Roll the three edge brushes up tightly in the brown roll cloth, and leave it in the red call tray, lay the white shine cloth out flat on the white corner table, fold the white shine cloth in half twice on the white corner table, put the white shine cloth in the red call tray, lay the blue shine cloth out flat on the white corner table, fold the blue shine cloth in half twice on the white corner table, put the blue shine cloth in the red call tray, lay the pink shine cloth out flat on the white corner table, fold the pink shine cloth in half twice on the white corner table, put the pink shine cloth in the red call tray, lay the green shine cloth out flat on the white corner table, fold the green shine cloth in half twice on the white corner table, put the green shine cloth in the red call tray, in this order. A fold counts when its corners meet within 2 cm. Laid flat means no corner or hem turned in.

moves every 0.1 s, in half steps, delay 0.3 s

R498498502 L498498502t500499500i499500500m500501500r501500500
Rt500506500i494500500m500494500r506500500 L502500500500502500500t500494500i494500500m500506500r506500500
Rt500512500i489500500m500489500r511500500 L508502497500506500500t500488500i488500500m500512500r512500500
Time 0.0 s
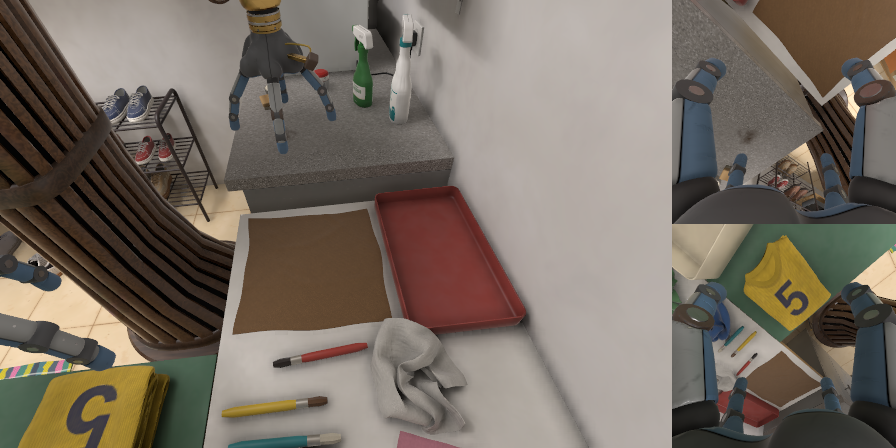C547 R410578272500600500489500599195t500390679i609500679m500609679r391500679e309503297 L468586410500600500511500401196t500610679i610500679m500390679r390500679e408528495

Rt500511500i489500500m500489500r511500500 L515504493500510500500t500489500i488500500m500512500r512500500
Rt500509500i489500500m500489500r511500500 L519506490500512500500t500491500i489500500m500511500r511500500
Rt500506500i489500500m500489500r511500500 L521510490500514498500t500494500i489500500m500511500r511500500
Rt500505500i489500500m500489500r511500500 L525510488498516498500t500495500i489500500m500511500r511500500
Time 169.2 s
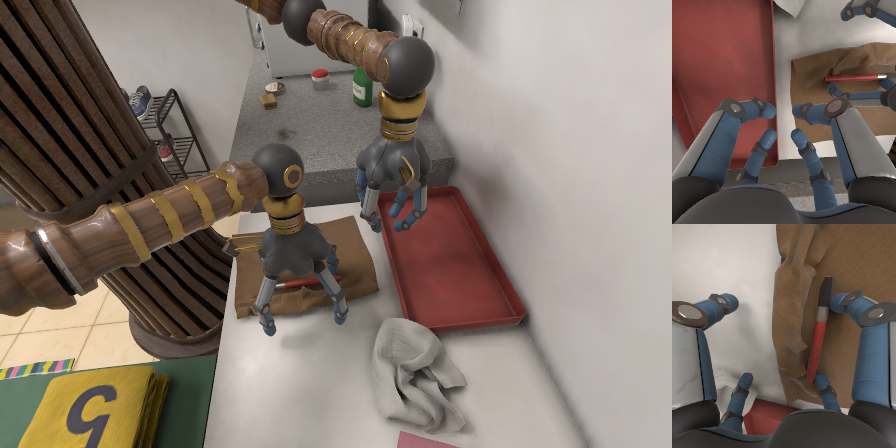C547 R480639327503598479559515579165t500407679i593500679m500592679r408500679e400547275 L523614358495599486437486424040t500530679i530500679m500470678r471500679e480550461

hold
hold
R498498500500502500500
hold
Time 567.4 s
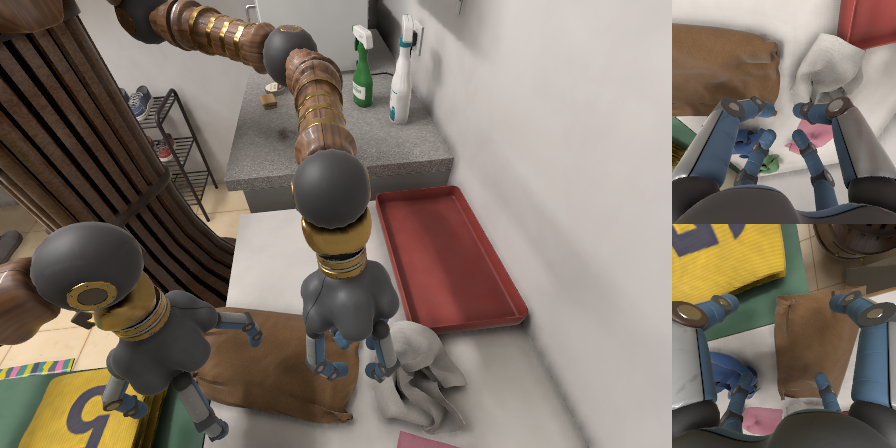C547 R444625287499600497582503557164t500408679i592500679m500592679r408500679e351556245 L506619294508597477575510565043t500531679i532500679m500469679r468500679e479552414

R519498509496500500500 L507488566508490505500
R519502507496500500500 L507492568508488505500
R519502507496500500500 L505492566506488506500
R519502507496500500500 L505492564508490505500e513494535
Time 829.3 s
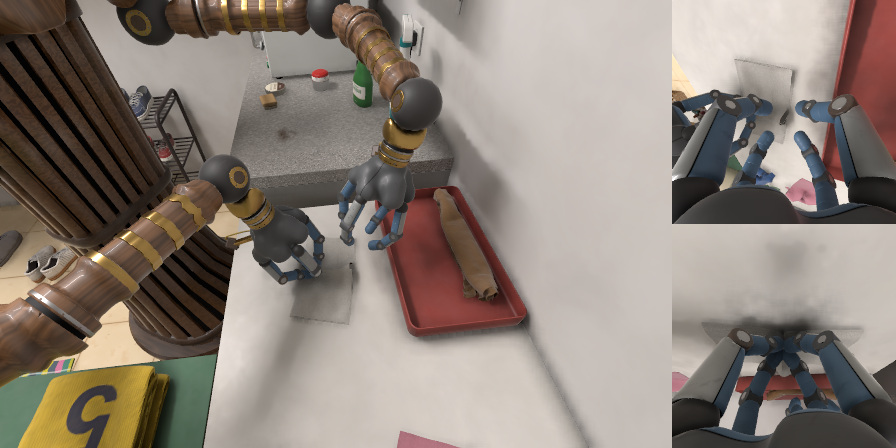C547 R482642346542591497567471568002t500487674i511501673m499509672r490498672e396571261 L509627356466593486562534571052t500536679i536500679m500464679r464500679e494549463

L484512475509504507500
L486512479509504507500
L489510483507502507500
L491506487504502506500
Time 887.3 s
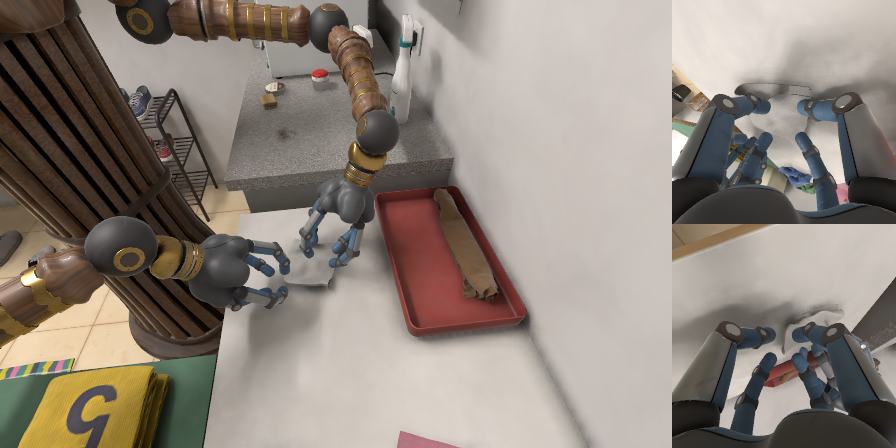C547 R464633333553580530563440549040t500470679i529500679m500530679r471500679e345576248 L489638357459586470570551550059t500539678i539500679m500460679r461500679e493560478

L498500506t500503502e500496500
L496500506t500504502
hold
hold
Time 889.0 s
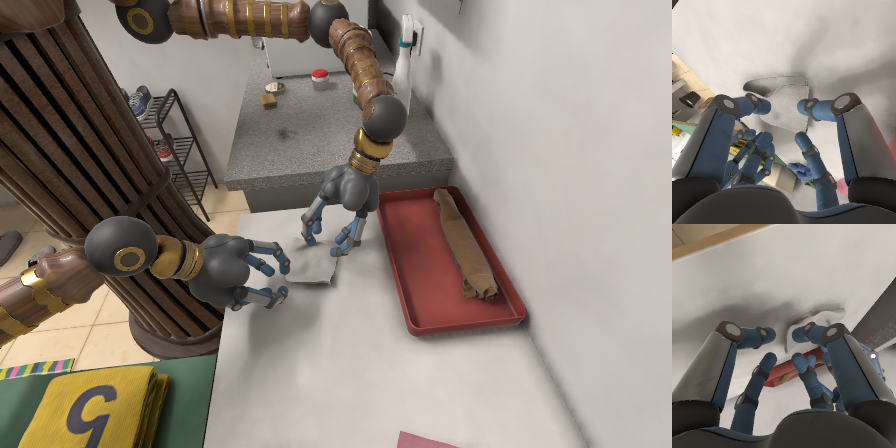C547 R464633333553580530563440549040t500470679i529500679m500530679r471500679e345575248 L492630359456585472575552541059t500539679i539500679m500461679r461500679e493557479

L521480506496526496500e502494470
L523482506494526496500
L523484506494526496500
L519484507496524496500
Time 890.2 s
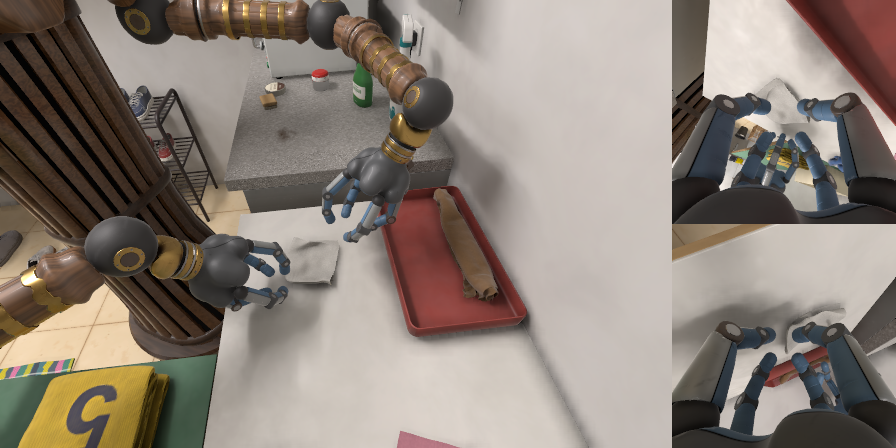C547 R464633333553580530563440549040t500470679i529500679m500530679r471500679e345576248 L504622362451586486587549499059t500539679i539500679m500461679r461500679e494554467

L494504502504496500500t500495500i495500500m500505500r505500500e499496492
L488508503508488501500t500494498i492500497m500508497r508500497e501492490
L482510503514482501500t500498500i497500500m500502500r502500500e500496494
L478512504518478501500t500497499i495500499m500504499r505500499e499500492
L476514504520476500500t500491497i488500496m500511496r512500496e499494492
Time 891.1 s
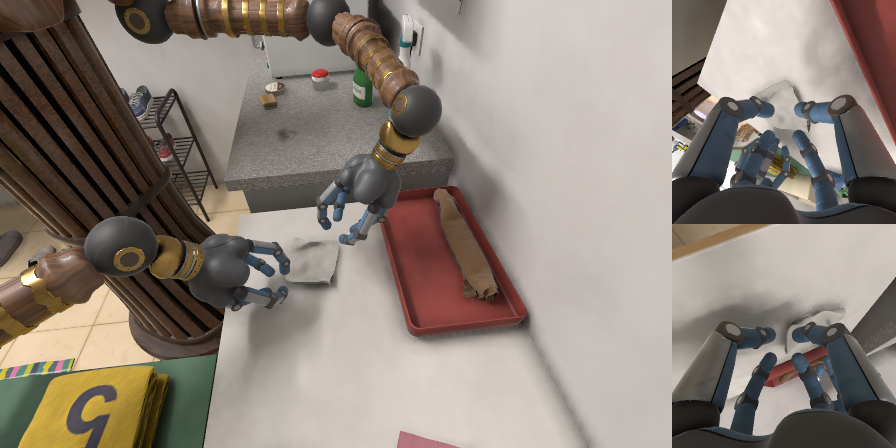C547 R464633333553580530563440549040t500470679i529500679m500530679r471500679e345576248 L498626362453588491585548524038t500529677i527500676m500472676r473500676e494551466

L476518504520474500500i502500501e499498486
L478520504518478501500e499502484
L482518505514480501500e501504484
L486516505510486501500
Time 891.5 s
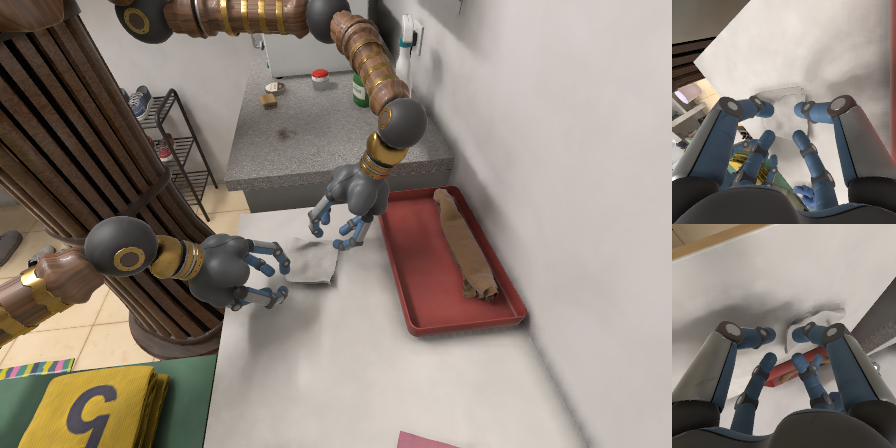C547 R464633333553580530563440549040t500470679i529500679m500530679r471500679e345575248 L493630363454588496576542549048t500534679i533500678m500467679r467500679e494550464

L492514503506492502500
L494510502
L496512502
L498512502
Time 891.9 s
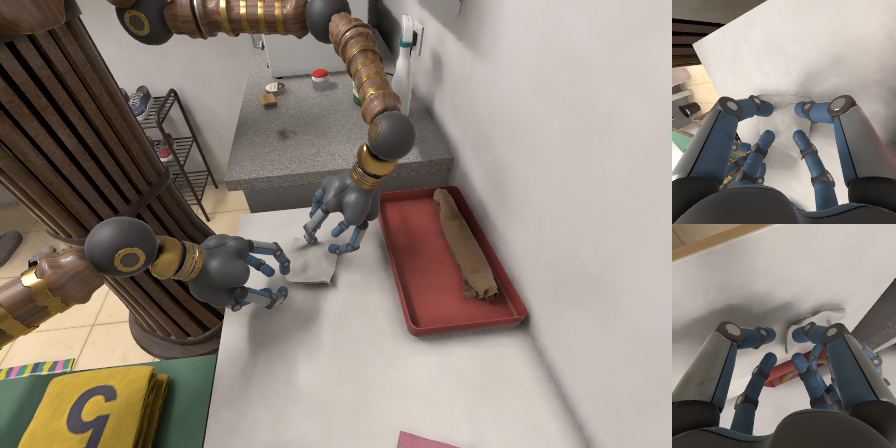C547 R464633333553580530563440549040t500470679i529500679m500530679r471500679e345576248 L490634364453588499568537563048t500534679i534500679m500466679r467500679e494550463

L500510502
L500508502
L498508502
L498506502
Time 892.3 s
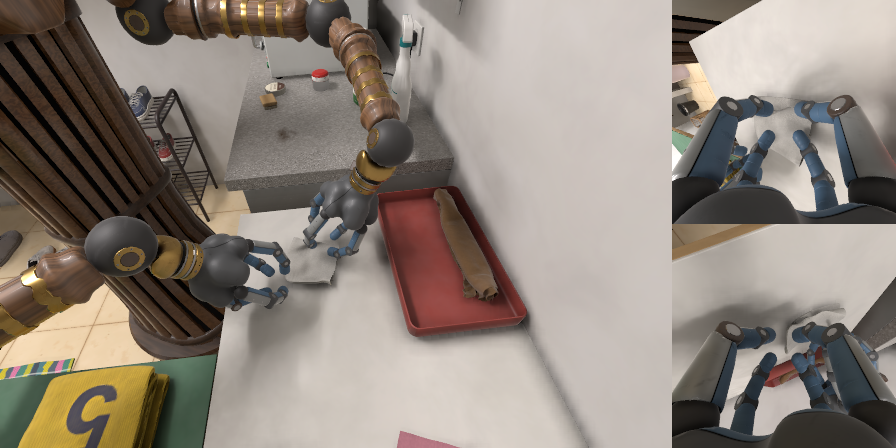C547 R464633333553580530563440549040t500470679i529500679m500530679r471500679e345576248 L489637363453588499568537564048t500534679i534500679m500466679r467500679e493552462

L498504502
L498504502
L498504502
L500504502r499500500
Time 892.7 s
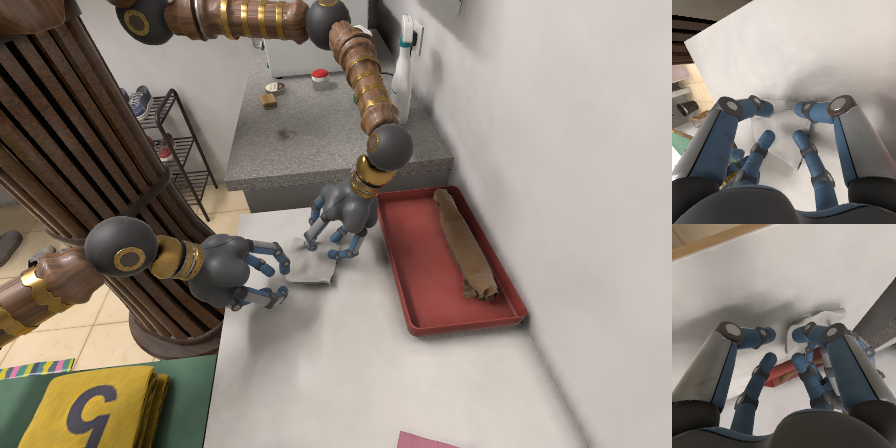C547 R464633333553580530563440549040t500470679i529500679m500530679r471500679e345576248 L489639363453588499568537564048t500534679i534500679m500466679r467500679e493553462

hold
hold
Lr498501501
Lt500502501
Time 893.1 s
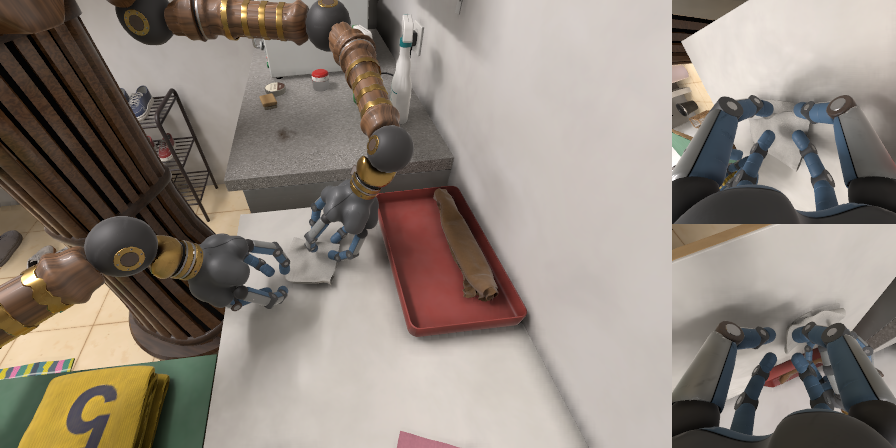C547 R464633333553580530563440549040t500470679i529500679m500530679r471500679e345576248 L490640363453588499568537564047t500532678i534500679m500466679r468499678e493554462

L496502504r497501501
hold
Lt500500501i498500500m500502500r500501501
L498504504500498500500t500498499i494500497m500505498r505501498
L498506506502498500500t500493497i487500494m500512495r512501495e499500492
L500508506t500488495i480500491m500520491r519501492e499500490
L500506506t500486494i479500490m500522489r521501490
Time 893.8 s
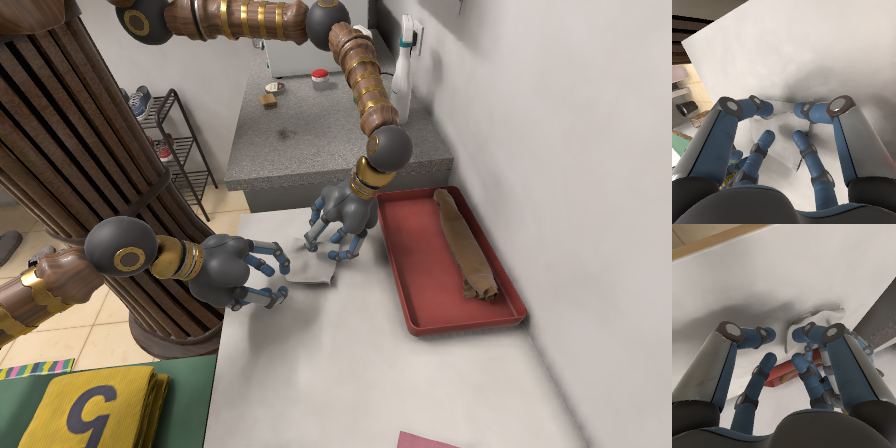C547 R464633333553580530563440549040t500470679i529500679m500530679r471500679e345576248 L489640363453588499568537564045t500532678i533500679m500467679r468499678e493554462

L500502506t500488494i482500491m500518491r517500491
Lt500491496r511500494
L500498504t500495499i494499498m500506498r506500498
L502500504t500495498i494499498m500507497r507500497
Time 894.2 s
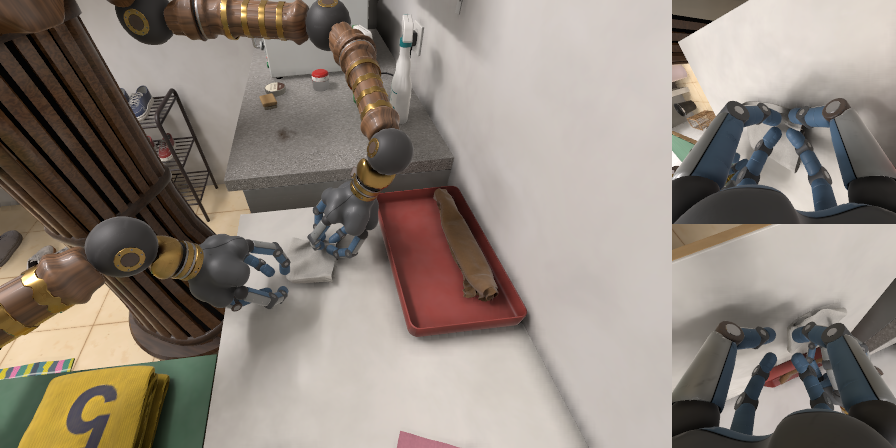C547 R464633333553580530563440549040t500470679i529500679m500530679r471500679e345576248 L490642364453588499567536565011t500518672i512500669m500488669r488500670e493554462

L502500506t500494497i493499497m500508496r508500496
L500500506t500493497i492499496m500509495r510500495
L500500504
L500500504m500510495
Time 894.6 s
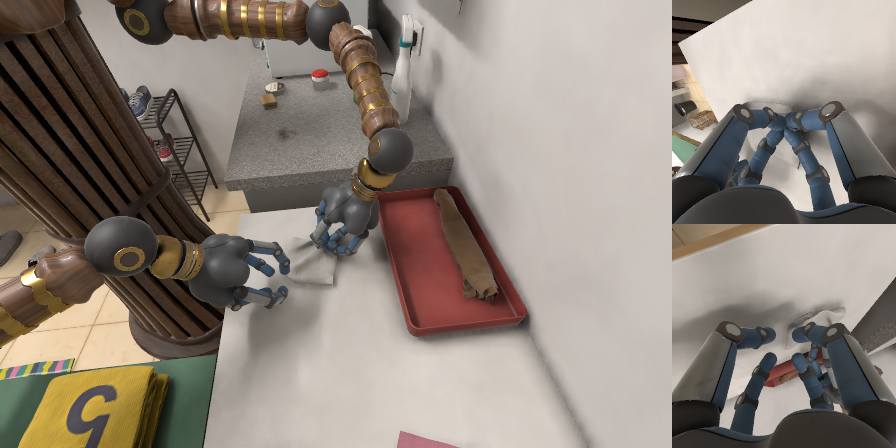C547 R464633333553580530563440549040t500470679i529500679m500530679r471500679e345576248 L490642365453588499567536565007t500516673i509502669m500489670r489500670e493554463

L500498504i493498497m500509496r509500496
L500496504t500495498i495498498m500507497r507500497
L498494502t500496499i497498499m500505498r505500498
Lt500497499i499498500m500503499r503500499
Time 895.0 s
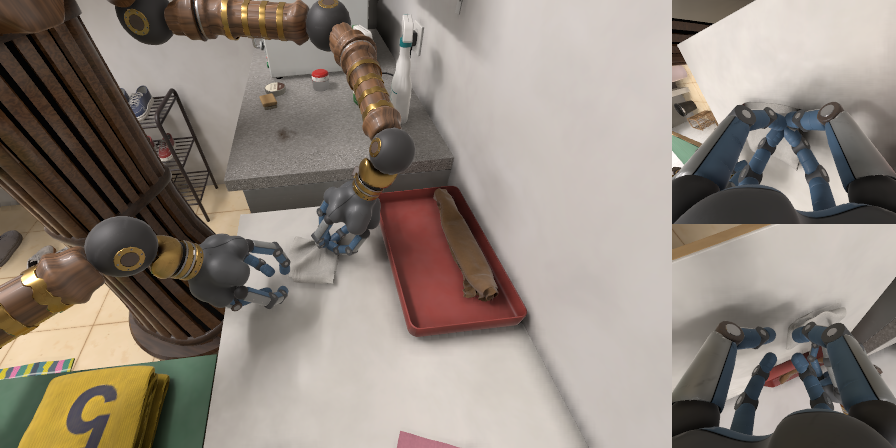C547 R464633333553580530563440549040t500470679i529500679m500530679r471500679e345576248 L491642365453588499567536564007t500515673i509502670m500489671r489500671e493554463

Lt500499500i501498502m500501501r501500501
Lt500501501i504499503m500498502r498501502
Lt500502501i505499503m500497502r496500502
Lt500502501i505499503m500496502r496500502
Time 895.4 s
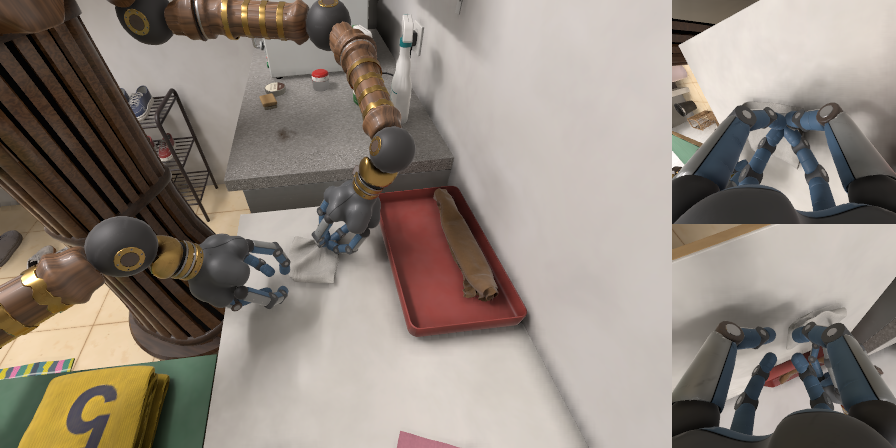C547 R464633333553580530563440549040t500470679i529500679m500530679r471500679e345576248 L491641365453588499567536564009t500516675i511501673m500488673r488500673e493554463

Lt500503502i505499503m500496503r495500503
Li504500503m500496503r496500503
Lt500503502i504500502m500496502r496500502
hold
hold
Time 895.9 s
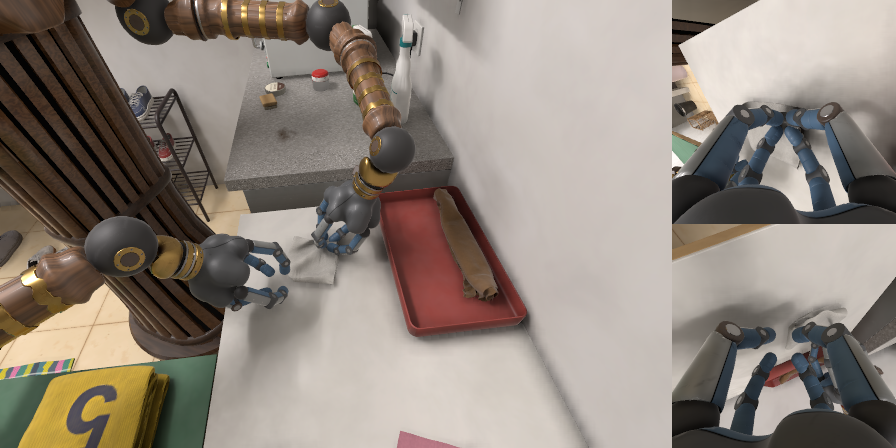C547 R464633333553580530563440549040t500470679i529500679m500530679r471500679e345576248 L491641365453588499567536564016t500518677i516500676m500483676r483500676e493554463

L500496504r498500501
L498494504i502500501m500499501r497500502
L498492504t500506501i506500501m500494501r493500502
L498490504t500508501i509500501m500492501r491500501
L498490506m500492501r492500501
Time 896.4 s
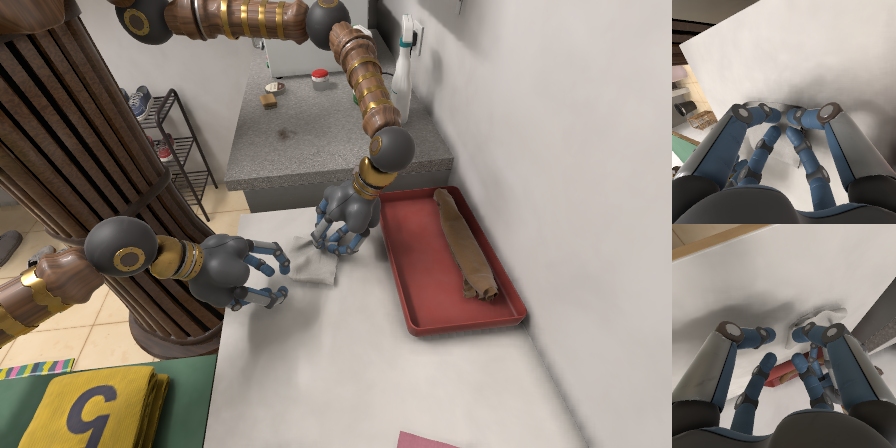C547 R464633333553580530563440549040t500470679i529500679m500530679r471500679e345576248 L491641365453588499567536564020t500520678i519500678m500480678r481500677e493553463

L498490504t500502500i503500500m500497500r497500500
L502488502498502500500t500504500i505500500m500495500r495500500
L504484502494506500500t500504500r496500500
L506482502492510499500
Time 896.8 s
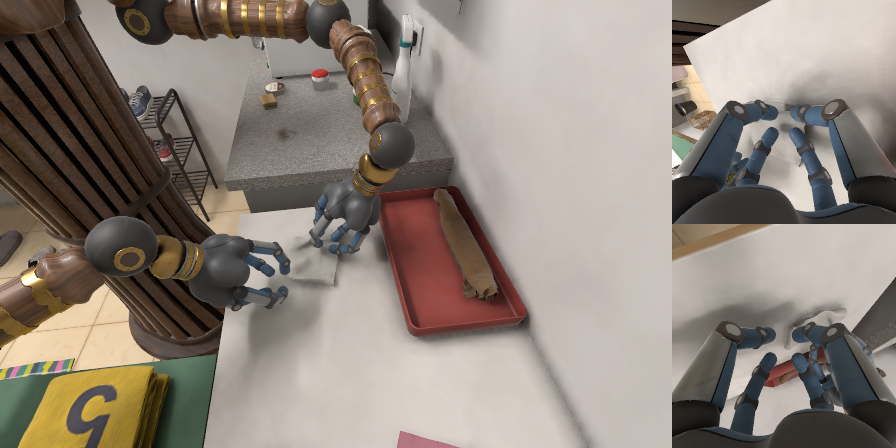C547 R464633333553580530563440549040t500470679i529500679m500530679r471500679e345576248 L491639366453588499567536564036t500528679i527500679m500472679r473500679e494553464

L510480499488514499500e500496500
L514476497486518499500e500498496
L516474499484522499500e500502498
L516474499480524500500e500504502
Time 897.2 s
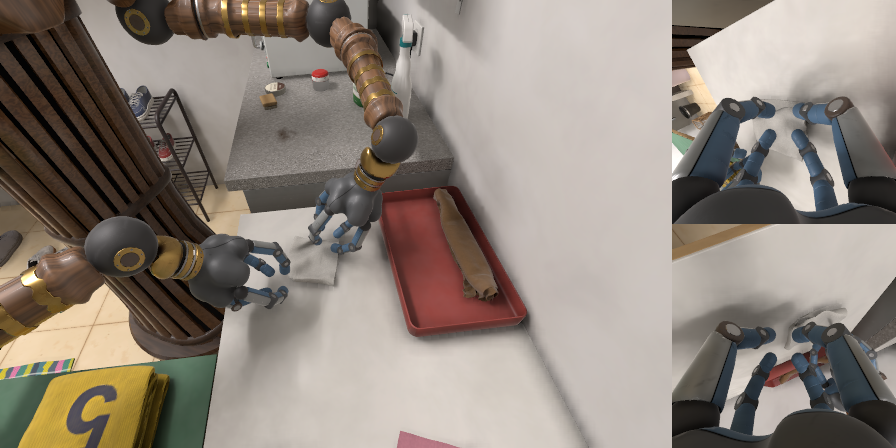C547 R464633333553580530563440549040t500470679i529500679m500530679r471500679e345576248 L492636366453588498571539559043t500531679i531500679m500469679r469500679e494552465

L518472497478526498500
L518474497480526498500
L518474497480526498500
L518476497480524498500
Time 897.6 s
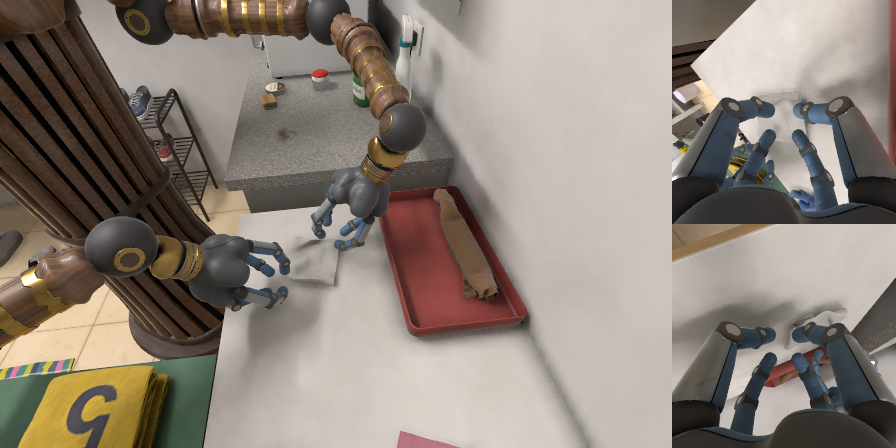C547 R464633333553580530563440549040t500470679i529500679m500530679r471500679e345576248 L496630364453588493580545540044t500532679i532500679m500468679r469500679e494551467

L518476497480524500500
L516480497484522499500e499504488
L514482499486518499500e499496492
L508486499488514499500e500502494
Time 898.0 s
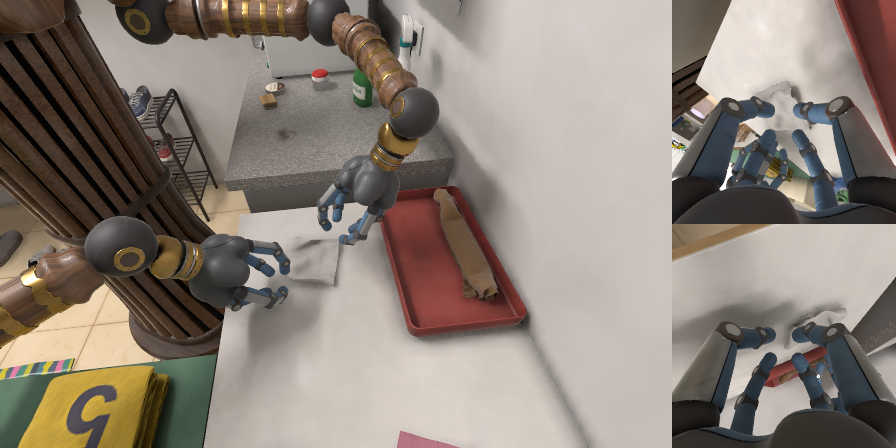C547 R464633333553580530563440549040t500470679i529500679m500530679r471500679e345576248 L500625363453588489586548516044t500532679i532500679m500468679r469500679e494553467

L506490502492510499500
L502494502
hold
hold
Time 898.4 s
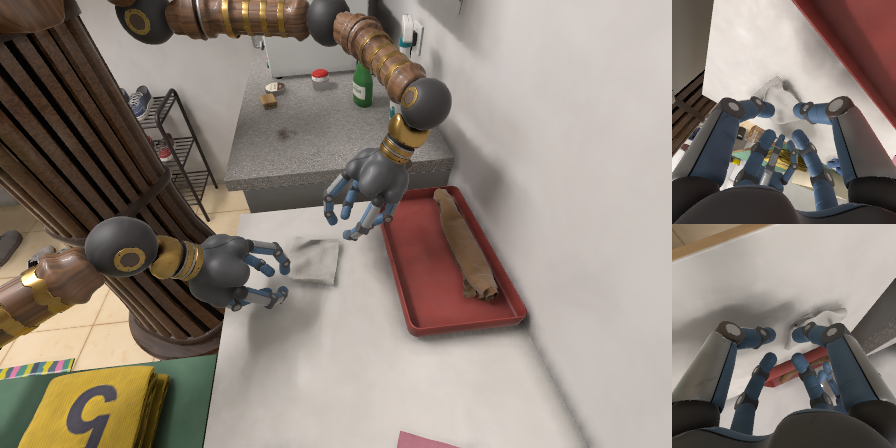C547 R464633333553580530563440549040t500470679i529500679m500530679r471500679e345575248 L503622362452587487587549499044t500532679i532500679m500468679r469500679e494553467

hold
R508498505496500502500t500497500i503500500m500503500r497500500 L503490508498494502500t500497500i498500500m500502500r503500500
R519498509493500507500t500495500i505500500m500505500r495500500 L505482516498488504500t500495500i496500500m500505500r505500500
R527498514489500513500i505500500 L510478523500484504500t500495500i496500500
R533498517485500515500 L510474527500480506500t500496500i495500500m500505500r505500500
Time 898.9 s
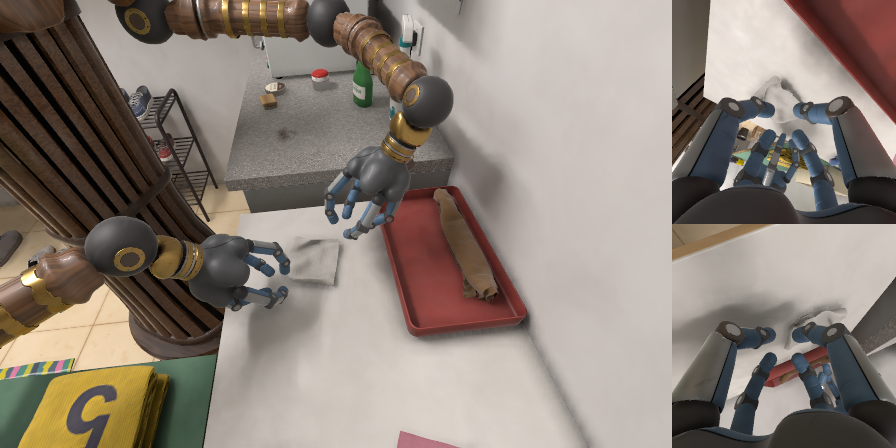C547 R464633333552580529563440550040t500470679i529500679m500530679r470500679e346575248 L504621362452586486587549498044t500532679i532500679m500469679r469500679e494553468

R539496517483498515500 L510468529501476508500t500498499i497500499m500503499r504500499
R542496519483498515500 L513464533499474508500t500493497i489500495m500511495r511500495e499492542
R542496519483500517500 L513460535499472510500t500499499i498500499m500502499r502500499e498490546
R538498519483500517500 L513458537501470510500t500496498i494500497m500507497r506500497e494490553
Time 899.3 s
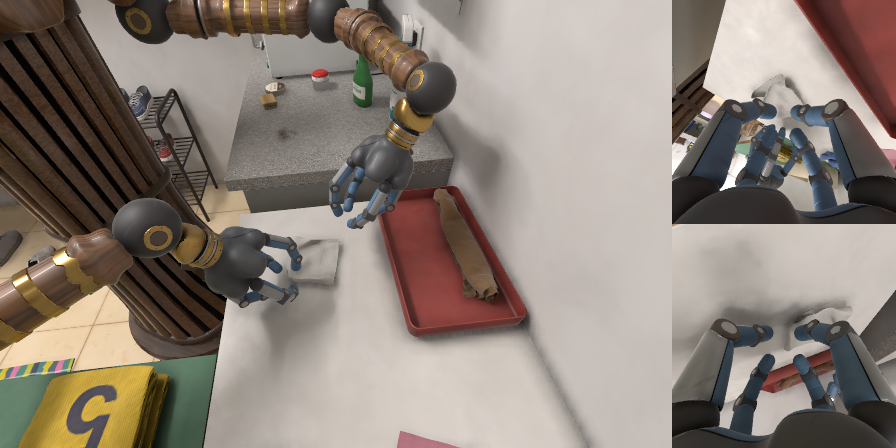C547 R471633335544587522568451555050t500465679i534500679m500535679r466500679e366568249 L506616366451585479585552510033t500526679i527500679m500474679r474500679e494552476

R535498517485498515500 L515458539501470510500t500494497i491500496m500509496r509500496e494490551
R531496514487500511500 L517456539499470510500t500492497i490500495m500511495r511500495e490490555
R521498510491500509500 L515456539499470510500t500495498i493500497m500507497r507500497
R513498507494500504500 L513456537499470510500t500508505i510500506m500489506r489500506
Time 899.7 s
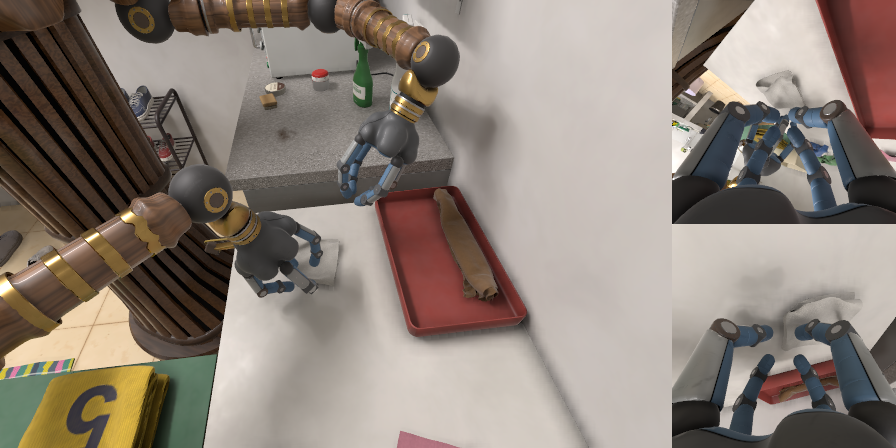C547 R480633338532594512573467560050t500465679i535500679m500535679r466500679e388560255 L509608373451581469577557529022t500522676i521500676m500480676r481500676e492548489

R504504504498500502500 L511460535501470510500t500509505
R500508500 L513462533501472510500r489500505e489488543
R498516498 L510464529499476508500e489486537
R498520500 L510468527499478508500
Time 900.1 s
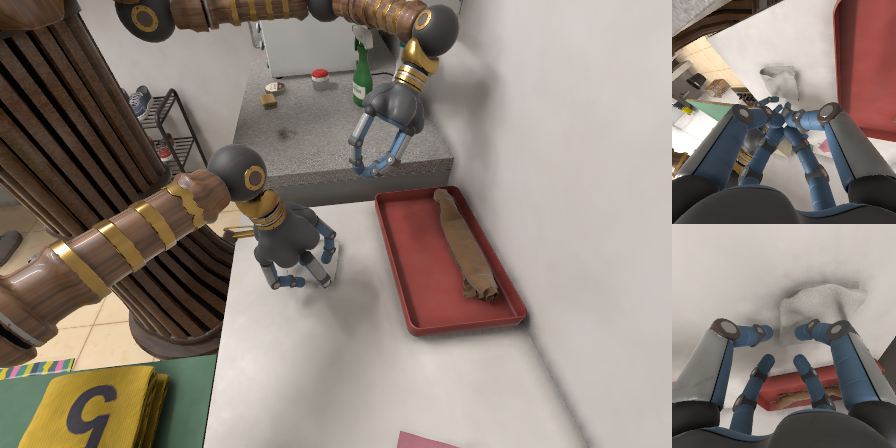C547 R484633340527596506574475562050t500465679i535500679m500535679r466500679e396557258 L513598381454578457564563545018t500520677i518500676m500483676r483500676e489546502

R498518500 L508472523500480506500
R498516500 L508478519500484506500
R498514500 L503484514500490504500
R498512500 L501490508500494502500
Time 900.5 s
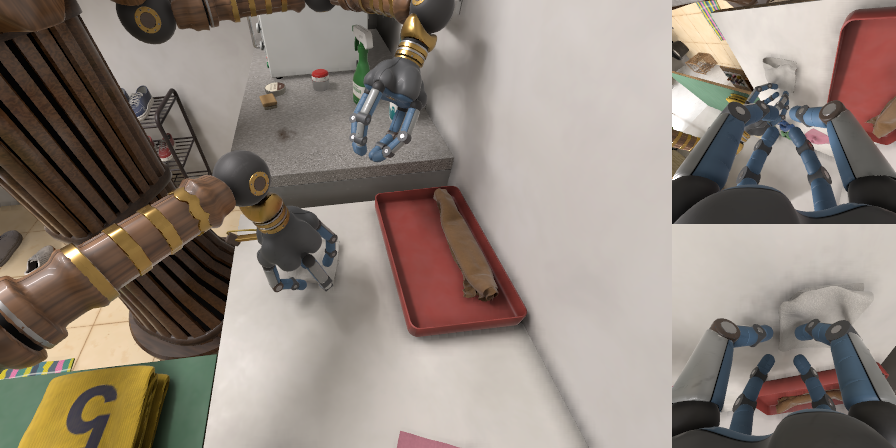C547 R484637340527596506574475562050t500465679i535500679m500535679r466500679e396560259 L516591387458575449550566556029t500524679i524500679m500476679r476500679e486543511

R498510500e506500504
R498508500e506498504
R498504500e504504504 L498498500
R498504500
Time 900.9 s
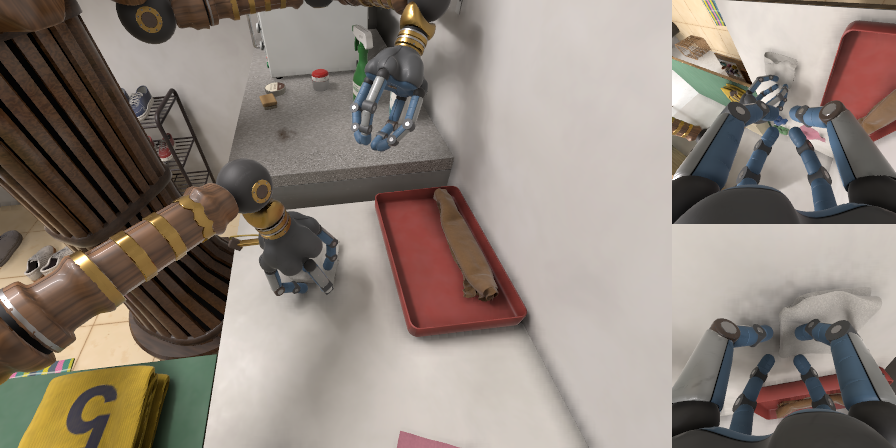C547 R484640340527596506574475562050t500465679i535500679m500535679r466500679e396561259 L517588390460574446544567560029t500524679i524500679m500476679r476500679e485542514

Rt500499501
hold
Rt500498502
R500504502t500497502
hold
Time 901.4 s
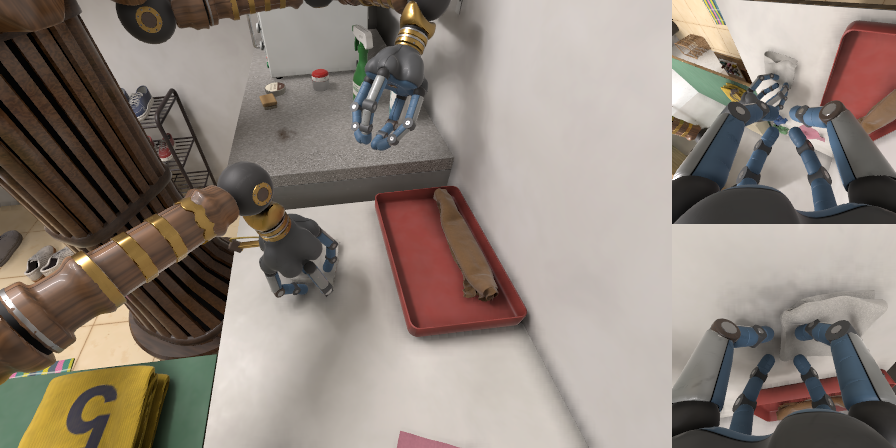C547 R484641340526596506574476562048t500467678i535500679m500535679r466500679e396561259 L517588390460574446544567560029t500524679i524500679m500476679r476500679e485542514

Rt500496502
hold
Rt500495502 L498498498
hold
Rt500495502
Rt500495502
Rt500494502
R498506502t500500501i497500499m500497499r504500499
